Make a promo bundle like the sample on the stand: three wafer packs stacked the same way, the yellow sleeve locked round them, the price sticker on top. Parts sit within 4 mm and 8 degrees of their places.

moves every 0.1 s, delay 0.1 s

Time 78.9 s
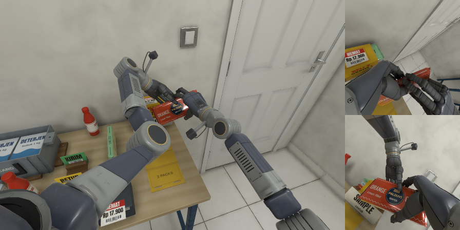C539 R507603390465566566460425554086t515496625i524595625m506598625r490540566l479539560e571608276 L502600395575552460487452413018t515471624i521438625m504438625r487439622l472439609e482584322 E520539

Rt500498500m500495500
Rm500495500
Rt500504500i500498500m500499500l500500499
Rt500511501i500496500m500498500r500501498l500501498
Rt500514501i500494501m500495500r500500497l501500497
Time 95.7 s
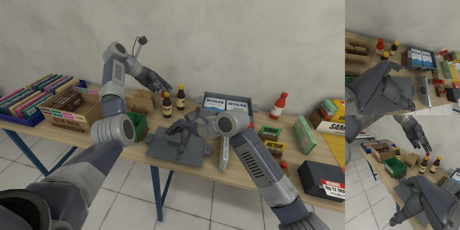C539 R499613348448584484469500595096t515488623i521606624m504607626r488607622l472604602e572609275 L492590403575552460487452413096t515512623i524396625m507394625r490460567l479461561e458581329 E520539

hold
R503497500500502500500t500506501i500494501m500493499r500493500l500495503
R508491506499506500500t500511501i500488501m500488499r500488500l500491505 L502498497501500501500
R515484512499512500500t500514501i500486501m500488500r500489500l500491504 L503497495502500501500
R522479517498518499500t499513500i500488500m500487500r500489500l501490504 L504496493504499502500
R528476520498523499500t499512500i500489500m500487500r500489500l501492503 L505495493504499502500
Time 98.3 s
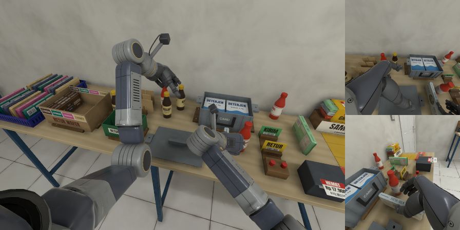C539 R554626363515570570598501478038t515520624i521574625m504573625r488574622l472576609e563614274 L503581389563577490500487401096t515512623i524396625m507394625r490460567l478461560e470599320 E520539

R503508495 L501499498501500501500
hold
hold
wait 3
R499499499
L500499499
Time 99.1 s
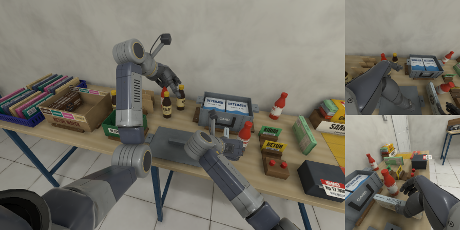C539 R555628362517569570597502475038t515520624i521574625m504573625r488574622l472576609e562615273 L503581389562578490500488401096t515512623i524396625m507394625r490460567l478461560e470599319 E520539

hold
hold
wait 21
R501500500
R502508504
R503517509
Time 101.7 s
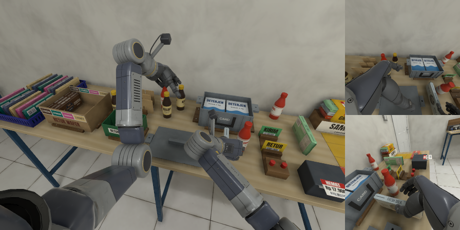C539 R555629363517569570597502475038t515520624i521574625m504573625r488574622l472576609e562615273 L503581389562578490500488401096t515512623i524396625m507394625r490460566l478461560e470599320 E520539

R504524513e497497504
R504525515e496495506
R504522513e494495506
R503518509500501501500e494496505
R502510504
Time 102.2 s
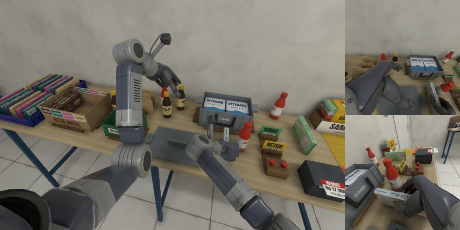C539 R557641371518569570597502474038t515520624i521574625m504573625r488574622l472576609e560613275 L503581389562578490500488401096t515512623i524396625m507394625r490460567l478461560e470599319 E520539

hold
hold
hold
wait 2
Rt500503500i500497500m500497500r500496500l500496500
Rt500505500i500495500m500495500r500494500l500495500
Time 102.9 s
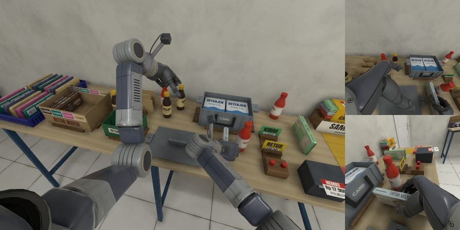C539 R557642371517570569596502474038t515521624i521573625m504573625r488574622l472576609e559612276 L503581390562578490500488401096t515512623i524396625m507394625r490460567l478461560e470599320 E520539

Rr500494500l500495500
Rt500504500i500495500m500495500r500494500l500495500
Rt500504500i500495500m500495500r500494500l500495500
Rt500504500i500495500m500495500r500494500l501495500
Rt500504500i500495500m500495500r500494500l501495500
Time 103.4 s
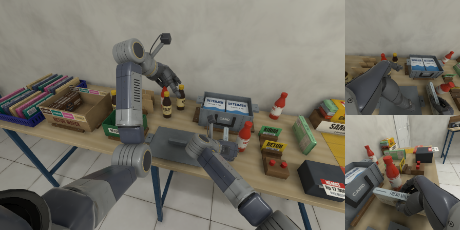C539 R557642371517570569596502474025t515527624i521566625m504566625r488565622l472568609e559612276 L503581390562578490500488401096t515512623i524396625m507394625r490460567l478461560e470599320 E520539

Rt500499500i500495500m500495500r500499499l500495500
Ri500495500m500501500l500495500
Rt500505499i500499500m500500499r500498499l500496500
Rt501511498i500499499m500499499r500499500
Rt501515496i500496498m500497499l501499500
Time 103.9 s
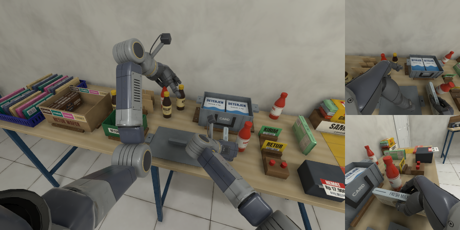C539 R557642371517570569597502474019t515528625i521562625m504562625r488562622l472561610e559612276 L503581390562578490500488401096t515512623i524396625m507394625r490460567l478461560e470599320 E520539

R500501499r500498499
R501492499502499500500l501498499 L501499498
R502479499502498501500t501512497m500497499 L502499497502499502500
R506466500500492504500t500511497i499494498l500499500 L507496490507498509500
R511459499497484509500r500499500 L512493481512498516500
R515457498496478512500 L517492474516498519500
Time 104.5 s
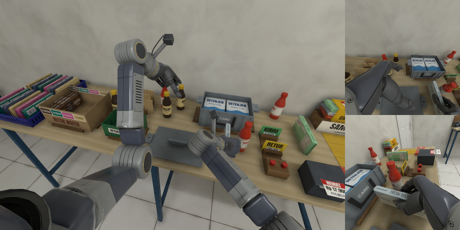C539 R558632371508572569598506483018t516529624i521562625m504562625r487561621l472560609e566612274 L505580387555583497502495400096t515512623i524396625m507394625r490460567l478461560e471601318 E520539

R515457497496475512500e532495493 L520493472518498520500
R512459496496474512500 L521495471519499518500
R510461495497473513500 L521497471519501515500
R507465494498473513500 L522499469518503513500
R505467492499473512500 L523500468518505511500
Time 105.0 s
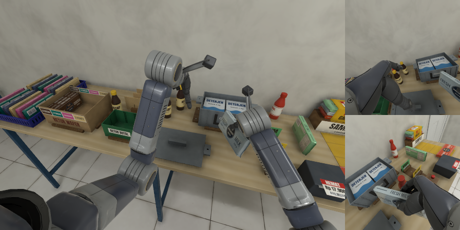C539 R562613370464573558593528523018t516529624i520562625m504562625r487561621l472560609e578610271 L513578375528592526501527404096t515512623i524396625m507394625r490460566l478461560e473607313 E520539

R502471489499473513500 L524502467518507509500
R500473487500473513500t499510497r500498499l500499500 L524503467518508506500
R497476485501473513500 L525504466517510504500
R495479484502474513500 L525506465516513502500
R492482482502474514500e508493500 L526507464516515499500
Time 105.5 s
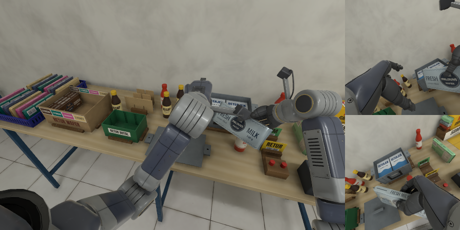C539 R562597363425560529562547563018t516529624i520562625m504562625r487561621l472560609e585605271 L526579359520582553484556419096t515512623i524396625m507394625r490460566l478461560e472619302 E520539

R490486480503474514500 L526508464516517497500
R489489479504476513500 L526509466515518496500
R488492480504478511500 L524509469513518496500
R489495484503483509500t498510497r501499500l501499500 L518507476510515496500
R491497488502488507500 L512505483507511496500
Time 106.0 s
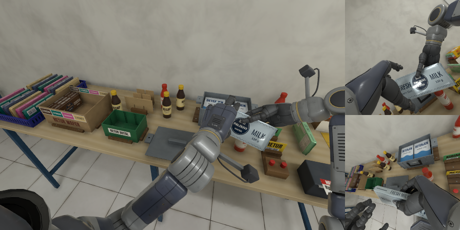C539 R556589351408537490512551585018t516529624i520562625m504562625r487561621l472559609e587604272 L542583340544562565464578449096t515512623i524396625m507393625r490460566l478461560e460633282 E520539

R495499493 L506502490503506497500
R498499497500498501500 L502500496
R499499499
hold
hold
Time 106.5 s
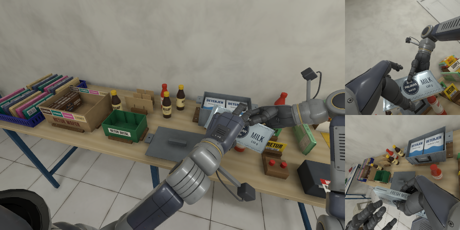C539 R554588348407533483502551586018t515529624i520562625m504562625r488561621l472560610e586604272 L545584336551558564464581455096t515512623i524396625m507393625r490460566l478461560e458634279 E520539

hold
L498500500
R498500499
hold
hold
hold
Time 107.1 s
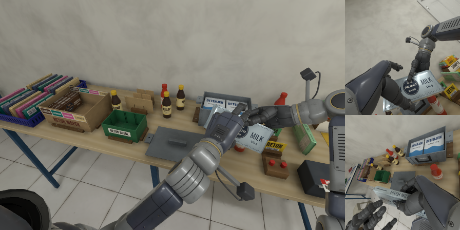C539 R554589349407533483502551586018t515529624i520562625m504562625r488561621l472560610e586604272 L545584337551558564464581455096t515512623i524396625m507393625r490460566l478461560e458634279 E520539

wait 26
Rt499510498i501495499m501496499r499499500l499499499
hold
hold
hold
hold
hold
Rr501498499l501499500
hold
hold
hold
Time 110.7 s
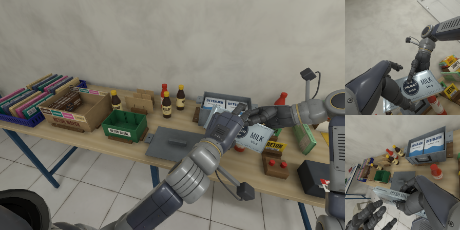C539 R554589349407533483502551586018t515529624i522562625m505561625r488561621l472559609e586604272 L545584337551558564464581455096t515512623i524396625m507393625r490460566l478461560e458634279 E520539

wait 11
B501497501
B503491502
B506483504
B509476505
B511470506
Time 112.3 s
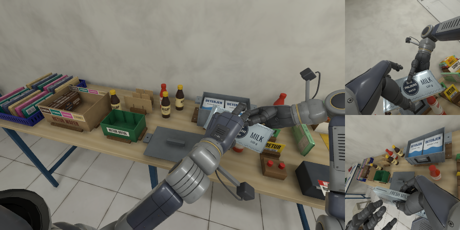C539 R554588349407533483503551586018t515529624i522562625m505561625r488561621l472559609e588604272 L545584337551558564464582455096t515512623i524396625m507393625r490460566l478461560e459634279 E520539

B513464507
B515459509
B517454510
B519449511
B520444512
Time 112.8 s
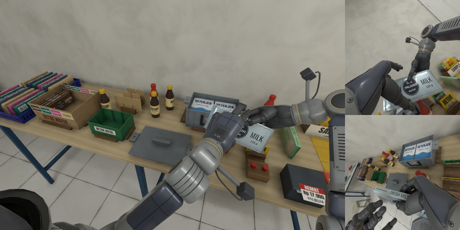C539 R554588349407533483502551586018t515529624i522562625m505561625r488561621l472559609e584604272 L545584337551558564464581455096t515512623i524396625m507393625r490460566l478461560e456634279 E520539

B522441513
B523438514
Rt500511497m500497498r500499500l501499500 B524436514
B524434514
B525433514
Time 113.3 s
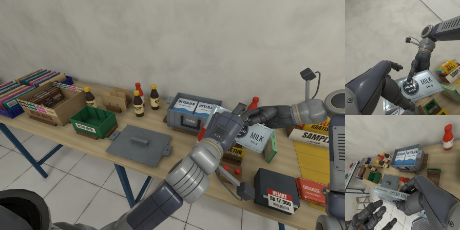C539 R554589349407533483502551586018t515529624i522562625m504562625r488561621l473559609e587604272 L545584337551558564464581455096t515512623i524396625m507393625r490460566l478461560e458634279 E520539

B525432515
B525433515
B525434514
B524436514
B523438513
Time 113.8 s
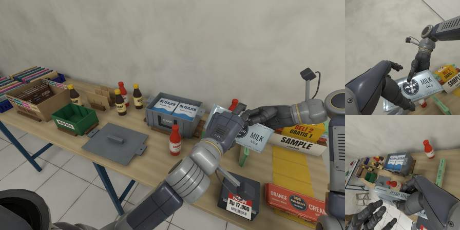C539 R554589349407533483502551586018t516529624i522562625m504562624r488561621l473559609e586604272 L545584337551558564464581455096t515512623i524396625m507393625r490460566l478461560e458634279 E520539

B522441513
B520445512
B519449511
B517454510
B515459509
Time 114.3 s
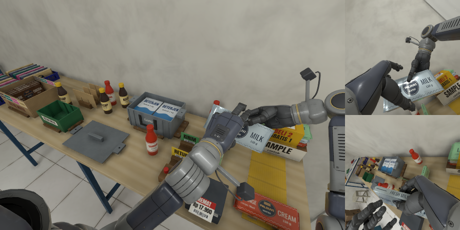C539 R554589349407533483502551586018t516529624i522562625m504562624r488561621l473559609e586604272 L545584337551558564463581455096t515512623i524396625m507393625r490460566l478461560e457634279 E520539

B513465508
B511471506
B508477505
B505483503
L497499499 B503490502
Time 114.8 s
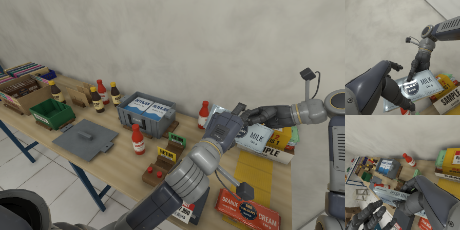C539 R553589348407533483502551586018t516529624i522562625m504562624r488561621l473559609e585604272 L544584337551558564463581455096t515512623i524396625m507393625r490460566l478461560e456634279 E520539

hold
hold
hold
hold
E490504
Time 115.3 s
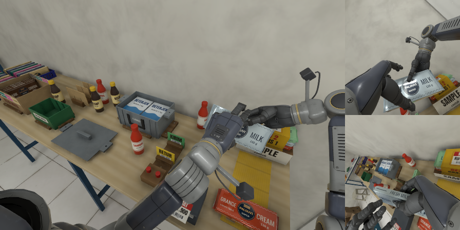C539 R554589348407533483502551586018t516529624i522562625m504562624r488561621l473559609e587604272 L545584337551558564464581455096t515512623i524396625m507393625r490460566l478461560e458634279 E520539

E465516
E431530
E401543
E387550
E391548
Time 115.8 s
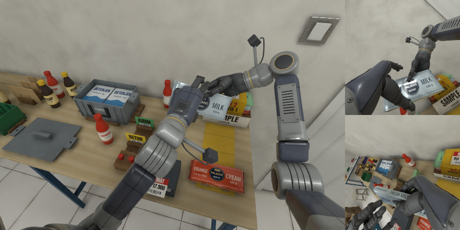C548 R507585362419533451471551581018t516529624i522562625m504562624r488561621l473559609e565601302 L503581348525558578482581445096t515512623i524396625m507393625r490460566l478461560e442631263 E499548

E415538
E449523
hold
hold
hold
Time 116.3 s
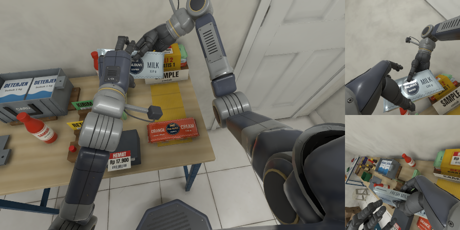C556 R467582361437533429449551569018t516529624i522562625m504562624r488561621l473559609e540598321 L467578346501558581499581442096t515512623i524396625m507393625r490460566l478461560e435628247 E482556

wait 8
Ri499495498m500497499r500498499
hold
hold
hold
hold
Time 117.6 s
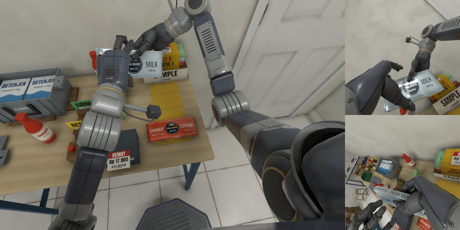C556 R467582361437533429449551569018t516529624i521562625m504562625r488561621l473559609e540598321 L467578346500558581499581442096t515512623i524396625m507393625r490460566l478461560e435628247 E482556

hold
hold
hold
hold
hold
Rl499499500
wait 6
L499504504499501500500
L498508510498502499500
L497511514498502499500
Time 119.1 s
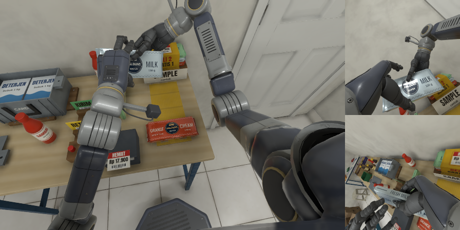C556 R467582361437533429449551569018t516529624i521562625m504562625r488560621l472559609e540598321 L467579348501559581499581441096t515512623i524396625m507393625r490460566l478461560e434628247 E482556

L497512515498503499500
L498511513498503499500
L498508510498502499500
L499504505
hold
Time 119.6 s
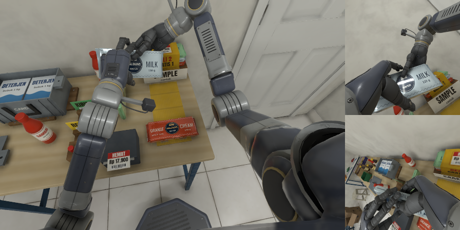C556 R467582361437533429449551569018t516529624i521562625m504562625r488560621l472559609e540598321 L466585355506562578498578438096t515512623i524396625m507393625r490460566l478461560e433627249 E482556

Rt499510498l501500499
hold
hold
hold
L501500499
L502500499
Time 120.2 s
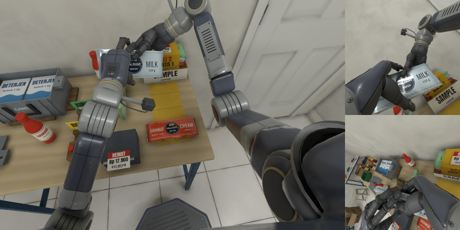C556 R467582361437533429449551569018t515529625i521562625m504562624r488560621l473559609e540598321 L466585355506562578498578438096t515512623i524396625m507393625r490460566l478461560e433627249 E482556

hold
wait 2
L500499498
Lt500490501i500505500m500506500
hold
Lt500491501i500503500m500506500
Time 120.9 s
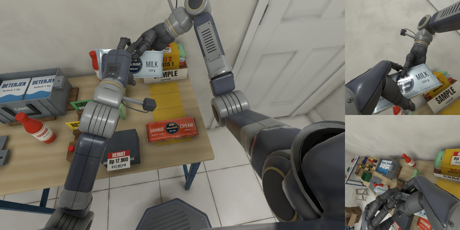C556 R467582361437533429449551569018t515529625i521562625m504562624r488560621l473559608e540598321 L466585355506562578498578438093t515506624i523400626m507397625r490460566l478461560e433627249 E482556

Li500494498m500506500
Lt500498500m500506500
Lm500505500
Rt499511497i500495499l499501500 L500499499t500497501m500501501
Lt500492501i501499499m500502500r500500499l500500499
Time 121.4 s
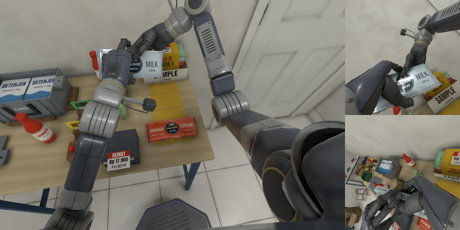C556 R467582361437533429449551569018t515529625i521562625m504562625r488561621l472560609e540598321 L466585355506562578498578438085t515502624i523400626m507404625r490460566l478461560e433627249 E482556

Lt500488501i500501500m500505500r500500497l501500498
Lt500485501i500502501m500507500l501499497
Lr500500497
Lr500500497l501500497
Lt500487501r500500497l500500498
Lr500500497l500500498
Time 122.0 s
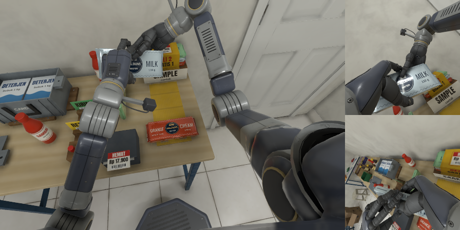C556 R467582361437533429449551569018t515529625i521562625m504562625r488561621l472560609e540598321 L466585355506562578498578438083t515500624i523401627m507404625r490460561l479461555e433627249 E482556

Lr500500497l500500498
Rt499505499i500497500m500498500r500499500
Rt499500500i500499500m500499500r500499500 Lr500499498l500499498
Rt500498500i500501500m500501500r500502500l500502500
Rt500498500i500503500m500503500r500503500l500503500
Rt500497500i500504500m500504500r500504500l500504500 Lt500489501r499499499l500499499
Rt500493500i500508500m500508500r500509500l500510501
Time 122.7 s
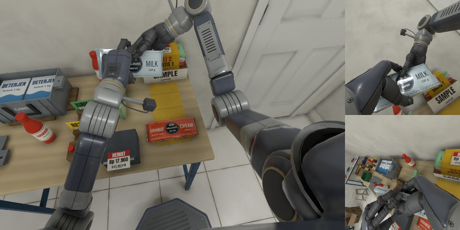C556 R467582361437533429449551569022t515527625i521564626m504563625r488563621l472562609e540598321 L466585355506562578498578438081t515499625i523402627m507404625r491459558l479460552e433627249 E482556

Ri500508500m500508500r500509500l500512501
Rr500507500l500510500 Lm500507500r500499499l500499499
hold
Rm500501500
Rl501501500
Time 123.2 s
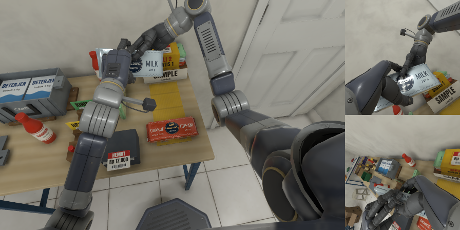C556 R467582361438533429449551569038t515520625i521573626m504573625r488573621l472576609e540598321 L466585355506562578498578438081t515499625i523402627m507404625r490458556l478458551e433627249 E482556

hold
R502496502
R506490509
R510483516 L502502498499500499500
R512479521 L504508497497501497500
R511481519 L510519496492503494500
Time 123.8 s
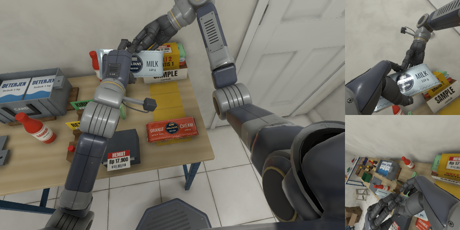C556 R471576368438533429449551569039t515519625i521573626m504573625r488573621l473576609e540590325 L467587355508564577499577436081t515499625i523401626m507404625r490458556l478458551e433627248 E482556

R507488510 L516532494487505489500
R503495503500501499500 L521541491483506486500
L523544488481506486500
L524544486480505486500
L525544484479504486500
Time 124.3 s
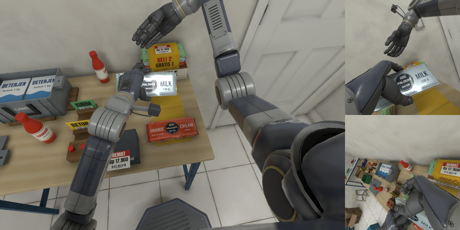C556 R473573371437533430450551569039t515519625i521573626m504573625r488573621l473576609e541586327 L478607350529578555507556418081t515499625i523401626m507404625r490458556l478458551e435629245 E482556

L525544482478502488500
L524542479478501489500
L523537477479499491500
L520531476480498493500
L516524479483497496500
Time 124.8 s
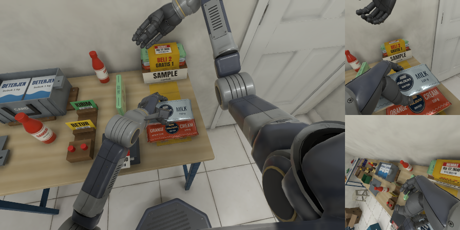C556 R473573371437533430450551569039t515519625i521573626m504573625r488573621l473576609e541586327 L492630338547586522514517402081t515498625i523401626m507404625r490458556l478458551e438630241 E482556

L511516483487498498500
L507508489492499499500
hold
L500500498
L500499498500500500500
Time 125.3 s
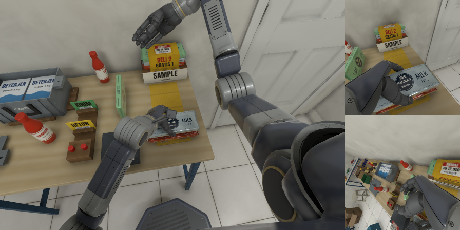C556 R472573371437533430450551569039t515519625i521573626m504573625r488573621l473576609e541586327 L496636332549587508517500401081t515498625i523401626m507404625r490458556l478458551e438630242 E482556

hold
hold
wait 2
L499499500
hold
L499499499
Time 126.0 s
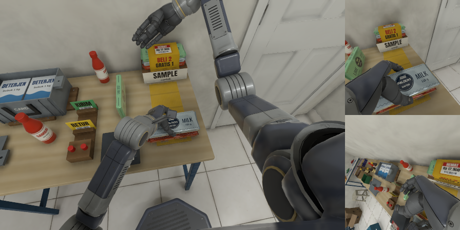C556 R472573371437533430450551569039t515519625i521573626m504573625r488573621l473576609e541586327 L496636332549587508517500401081t515498625i523401626m507404625r490458556l478458551e438630242 E482556

hold
hold
L500505499499500500500
L500510500497500501500
L500511500
R500499499 L500509499499500500500
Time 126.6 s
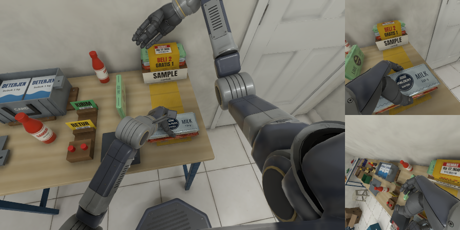C556 R472573371437533430450551569039t515519625i521573626m504573625r488573621l473576609e541586327 L496640332549587506517497401081t515498625i523401626m507404625r490458556l478458551e438630242 E482556

L500506499t499491500i500502501m500508500r500499499
L500501499
hold
hold
Lt500492501i500501500m500505500
Lt500497500i500501500m500502500
